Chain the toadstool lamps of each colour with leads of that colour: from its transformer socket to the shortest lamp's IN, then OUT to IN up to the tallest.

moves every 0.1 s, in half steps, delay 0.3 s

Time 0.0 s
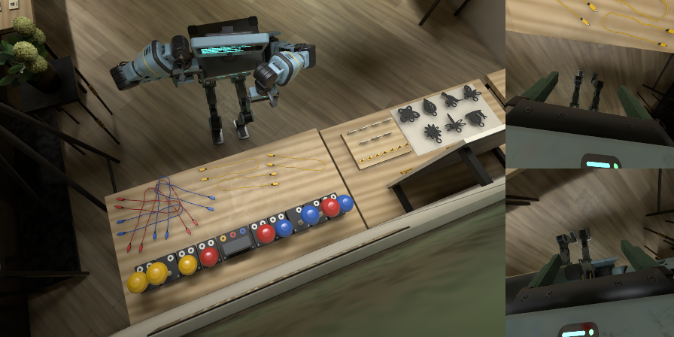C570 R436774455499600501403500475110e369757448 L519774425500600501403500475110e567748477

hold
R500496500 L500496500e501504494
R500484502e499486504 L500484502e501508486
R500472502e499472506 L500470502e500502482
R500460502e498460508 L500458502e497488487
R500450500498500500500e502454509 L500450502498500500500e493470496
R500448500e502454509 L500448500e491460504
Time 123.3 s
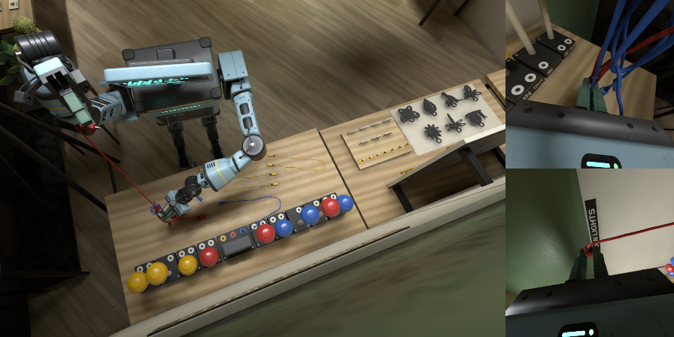C570 R424628316560507421492600503013e370699362 L411820305436556447436500577004e512768371

L500516500
L500518500
L500518500
L502518500503498497500
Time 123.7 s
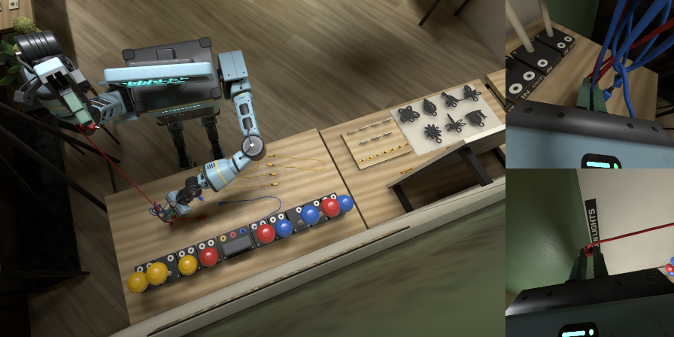C570 R424628316560507421492600503013e370699362 L411822306436556448436500577004e511769372

L502518500
L500518500
L500518500
L500518500
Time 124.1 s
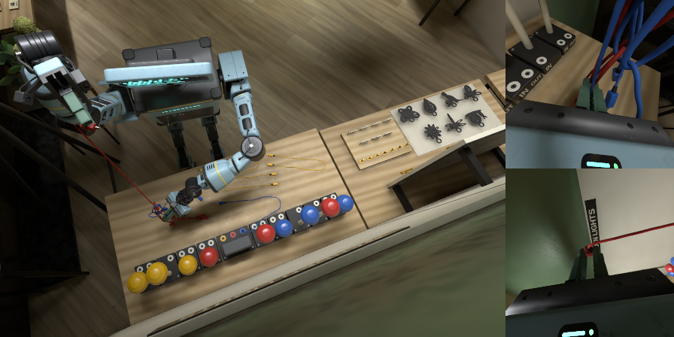C570 R424628316560507421492600503013e370699362 L412825305437557448436500577004e511771372

L502518500
L502518500503500497500
L502520500
L500520500
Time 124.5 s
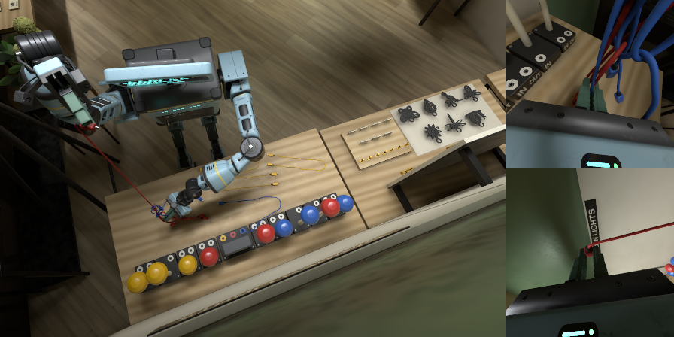C570 R424628316560507421492600503013e370699362 L411827305437557448436500577004e510772372

L502520500
R500498500500500500500 L500498500500500500500
L502496500
hold
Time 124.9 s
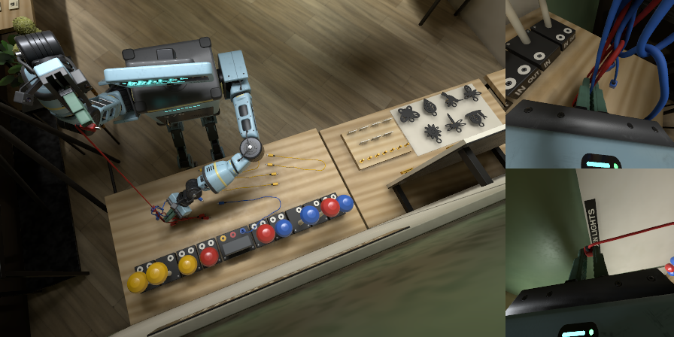C570 R424629316560507421492600503013e370699362 L411829305437558448436500577004e509773372

hold
hold
hold
L500508502503498497500
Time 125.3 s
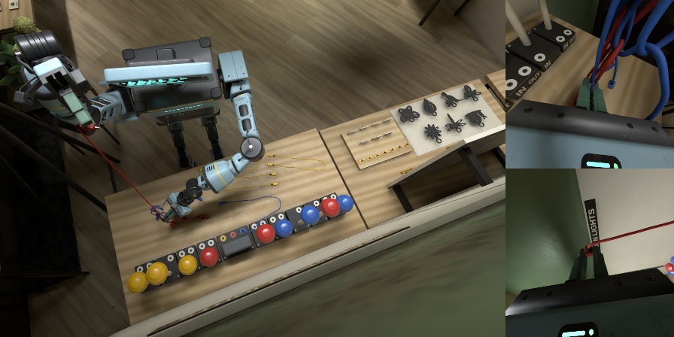C570 R424629316560507421493600503013e370699362 L411828305436557448437500577004e510773372

L501510502
L502514500
L502518500
L502518500503500497500
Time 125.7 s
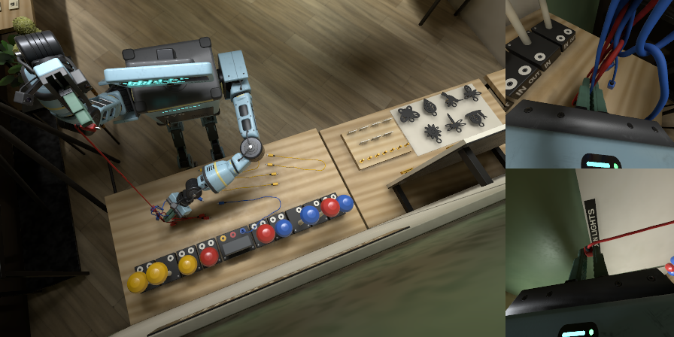C570 R424629316560507421493600503013e370699362 L411828306437558448436500577004e510773372

L502518500
L502520500
R500496502 L502522500
L502522500503498497500
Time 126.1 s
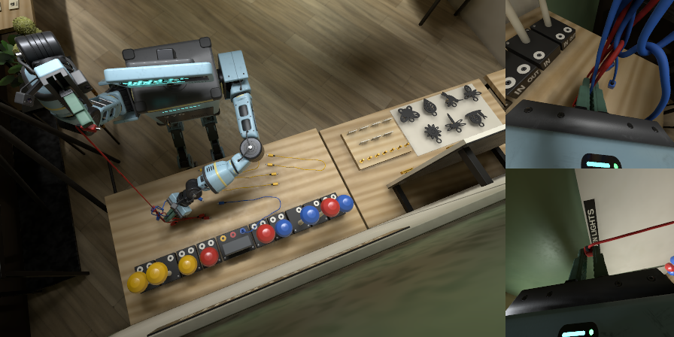C570 R424629315560508421493600504013e370699362 L411829305437558448436500577004e509774372

L501522502
L501522502
L500516500503500497500
L500512498
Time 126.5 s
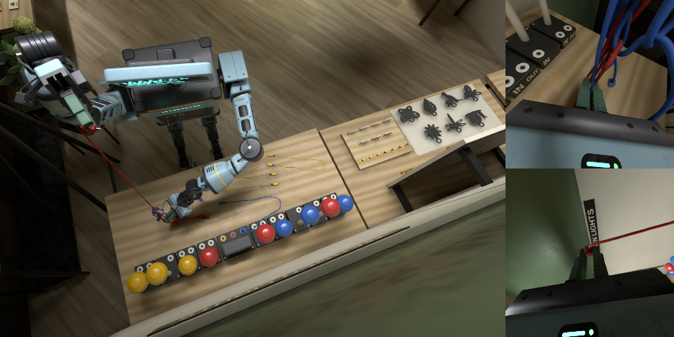C570 R424629315560508421493600504013e370699362 L411831305437558448436500577004e509775372

L500512498
L500512502
L500510502
L500510500502500499500
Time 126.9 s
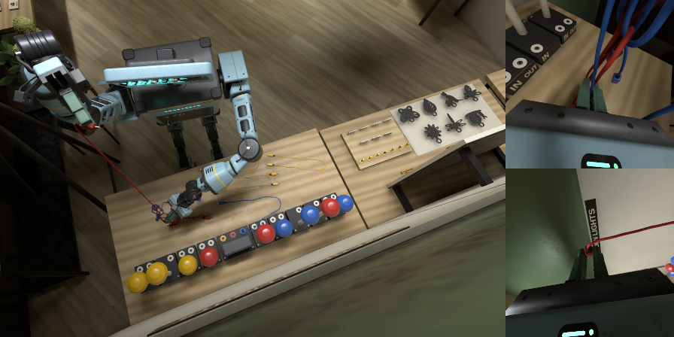C570 R424628316560507421493600503013e370699362 L412835305439560449436500577004e508775372

L500512500
L500510500
L502512500
L502512500
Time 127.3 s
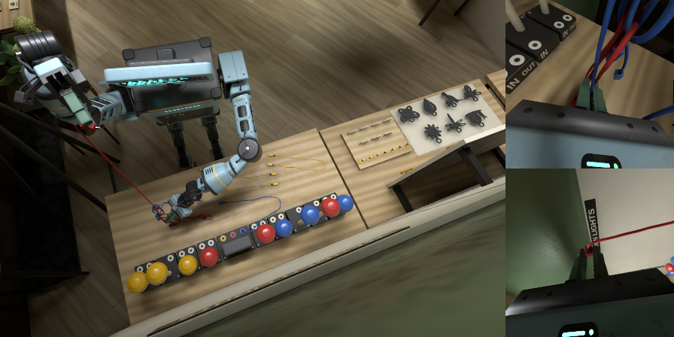C570 R424629316560507421492600503013e370699362 L412837306439561450436500577004e507776372

L500512500500498498500
L500512498
L500510500502500499500
L500512500
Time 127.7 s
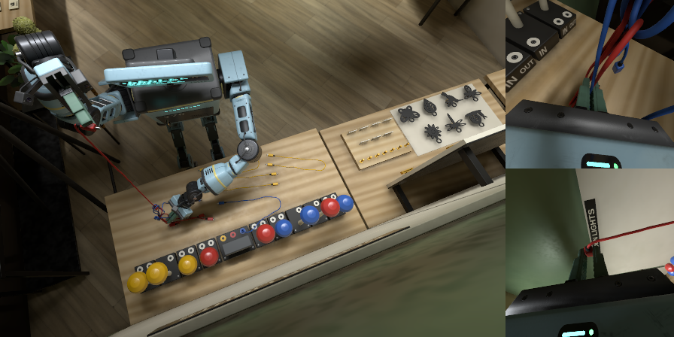C570 R424629316560507421492600503013e370699362 L412839306439561450436500577004e507777372

L502512500
L502512500
hold
L500504500500500498500
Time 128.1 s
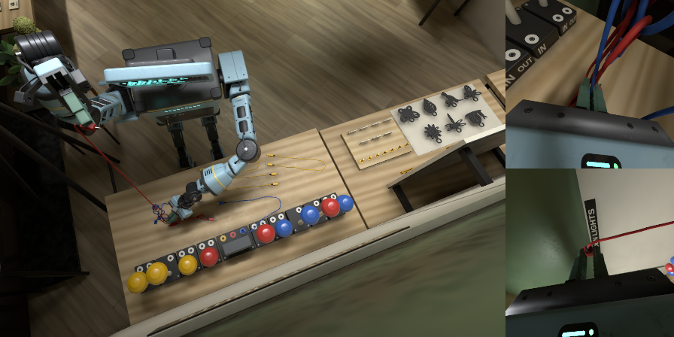C570 R424629316560507421492600503013e370699362 L412841306439562450436500577004e506778372

hold
hold
hold
hold
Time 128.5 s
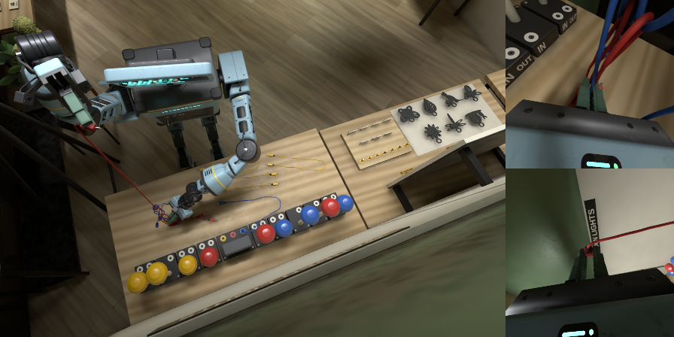C570 R424629316560507421492600503013e370699362 L412841306440562450436500577004e506778372

hold
hold
hold
hold
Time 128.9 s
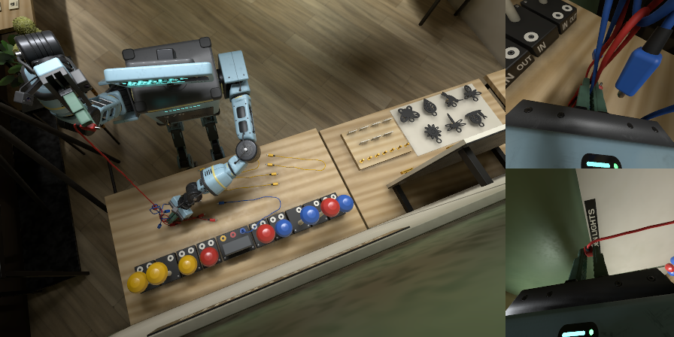C570 R424629316560507421492600503013e370699362 L412842306440562450436500577004e506778372

hold
hold
hold
hold
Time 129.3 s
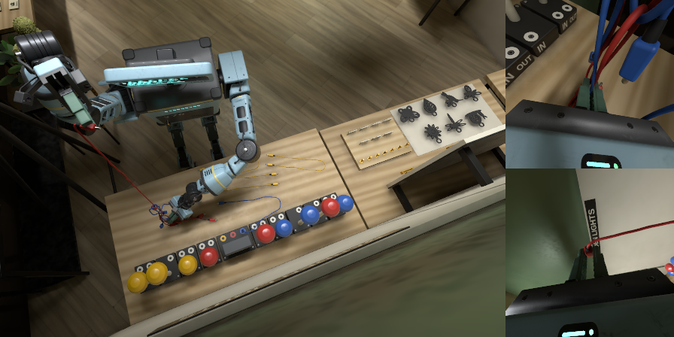C570 R424629316560507421492600503013e370699362 L412842306440562450436500577004e505778372

hold
hold
hold
hold
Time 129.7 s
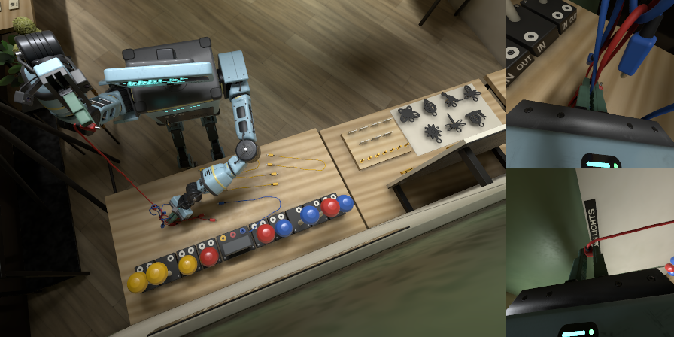C570 R424629316560507421492600503013e370699362 L412842306440562450436500577004e505778372

hold
L500502500
hold
R500498502
R500496502e509500498
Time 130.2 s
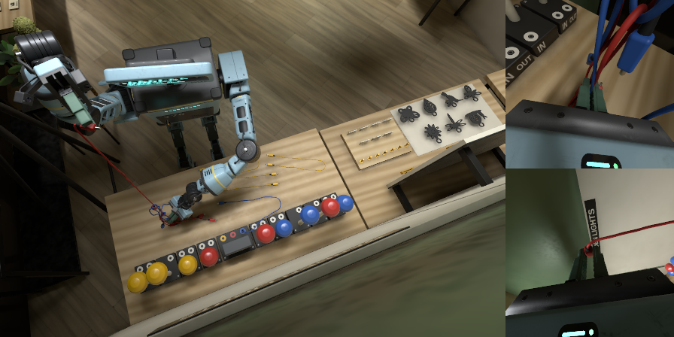C570 R424629316560507421492600503013e370699362 L412842306440562450436500577004e505778372

R500494500e513500499
R500496500e506498499
R500496500e504498501
R500492502e506496501
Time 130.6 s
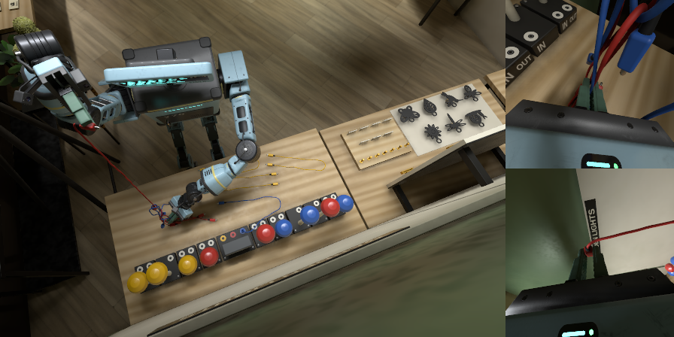C570 R424628316560507421492600503013e370699362 L412842306440562450436500577004e505778372

R500492500e508496502 L500502500
R500492500e506498501
R500494500e504496501
R500492502e504494501 Le493492502
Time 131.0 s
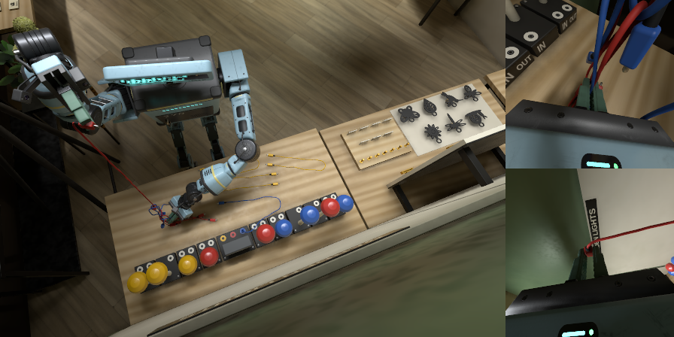C570 R424627316560507421492600503013e372698362 L412842306440562450436500577004e505777372

R500490502e506494501
R500488500e507492504
R500490500e505492503
R500490500e505494503
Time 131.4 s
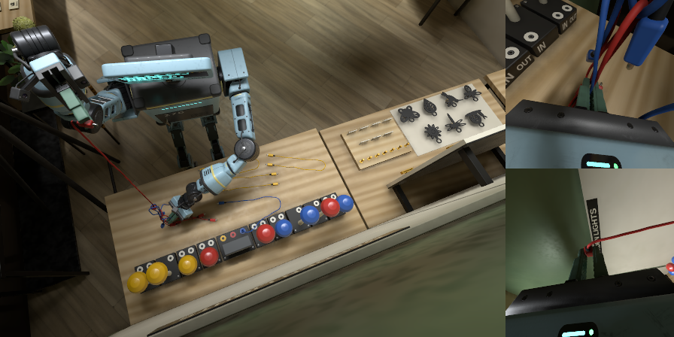C570 R424626316560507421492600503013e373697363 L412842306440562450436500577004e504776373

R500488500e503492505
R500490500498500500500e502492500
R500488500e503492503
R498488500e505490505 Le489492503
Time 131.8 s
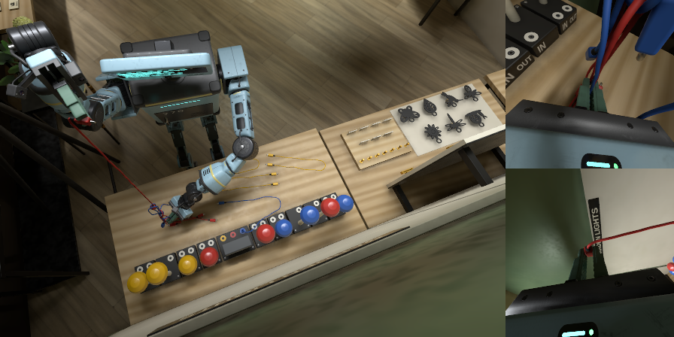C570 R424623316560507421492600503013e375695363 L412841306440562450436500577004e502774374

R500488502e503488505 Le486490505
R500488502e503488505
R500490500e505488505 L500506502e486490505
R500490498e505490505 Le485490504
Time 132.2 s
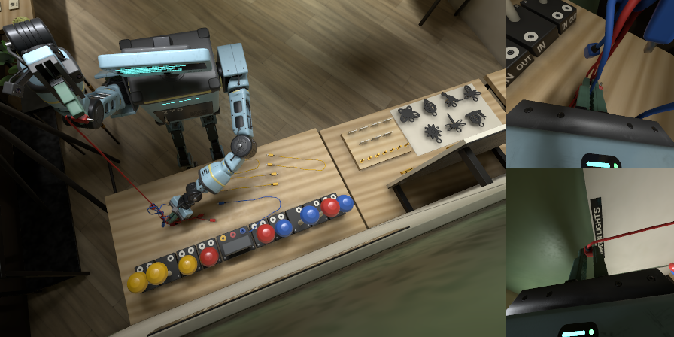C570 R424621316561507421493600503013e375693364 L412842306440562450436500577004e500772374

R500486502e504488507
R500488500e504488507 Le485490504
R500488500e502490507 L501508502e485488504
R500486502e502488507 Le483486504
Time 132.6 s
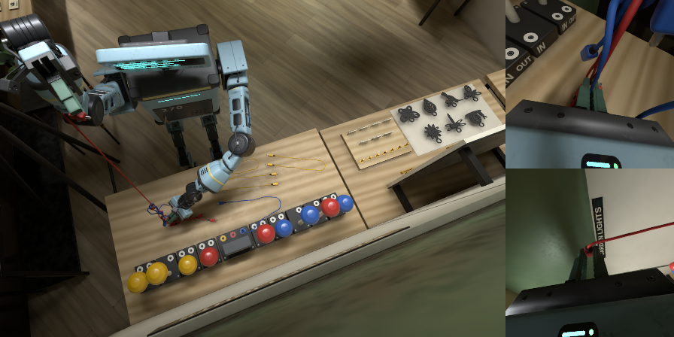C570 R424619316561507421493600503013e376691365 L412841306440562450436500577004e498770376

R500490500e505490505
R500488502
R500488502 Le483488502
R500492500
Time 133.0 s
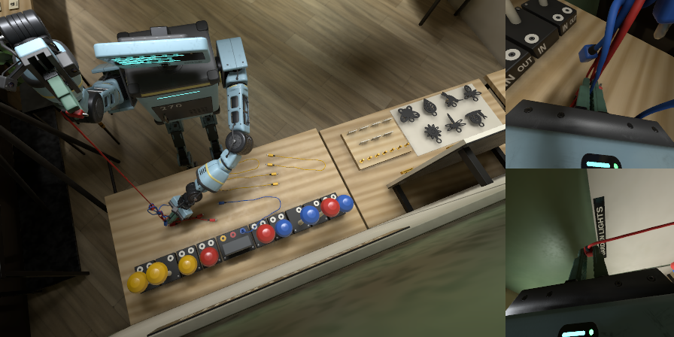C570 R424617316561507421493600503013e377689366 L412841306439562450436500577004e495767377

R499486504e504488509 Le479484503
R500492498e507492506
R500488502e504490507 L501508502
Re503496503
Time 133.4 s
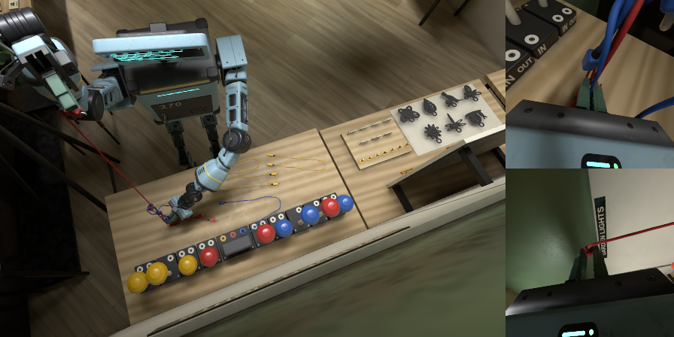C570 R424615316561507421493600503013e377687367 L412840305439561449436500577004e493765377

R500494500 Le484490500
R500492502
hold
R500498498 Le487494501
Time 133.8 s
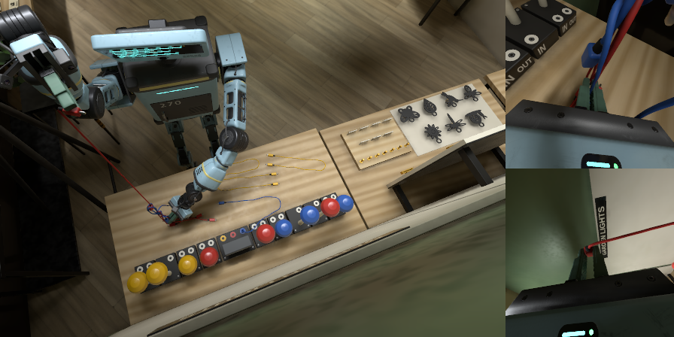C570 R424615316561507421493600503013e378686368 L411841305439561449436500577004e490763378

Re509496504 L501510504
hold
R500498500500500502500
hold
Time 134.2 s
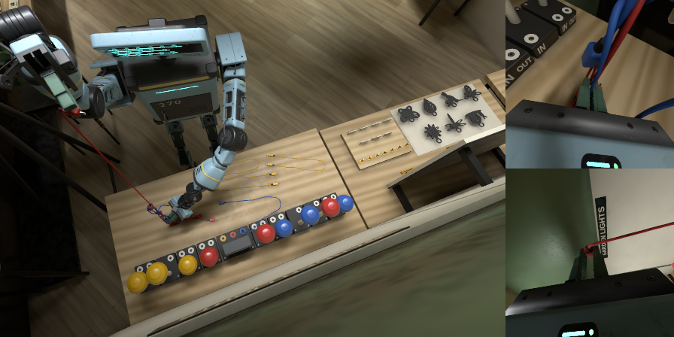C570 R424614316561507421493600503013e378686368 L412841305439561450436500577004e488761378

hold
hold
L500500500500500500500
hold
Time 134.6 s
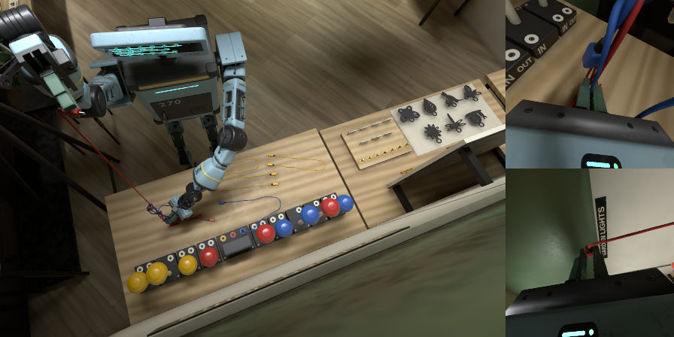C570 R424614316561507421492600504013e380686369 L412841305439561449436500577004e488761378

hold
hold
L499508504502500499537
hold
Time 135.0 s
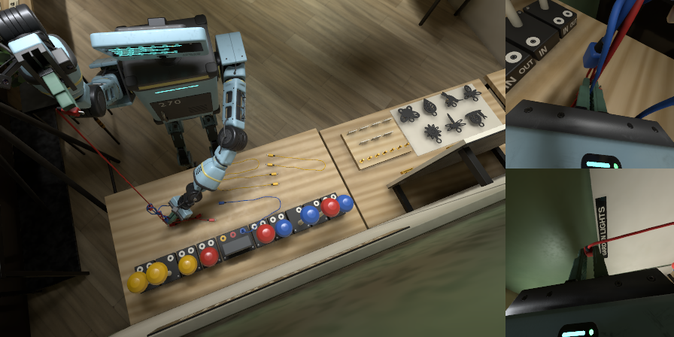C570 R424614316561507421492600503013e379686369 L412840305439560449436500577004e489761378

L501506502
hold
L500500500500500498521
L508500508
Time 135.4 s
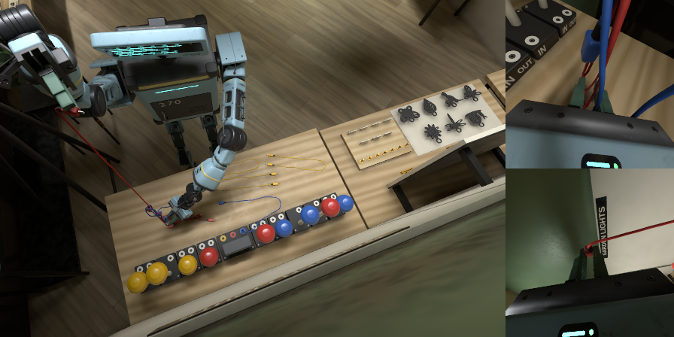C570 R424614316561507421492600503013e379685369 L411840305439561449436500577025e488761378

L518498519502500499500
L537480534
L553450544
L561424546
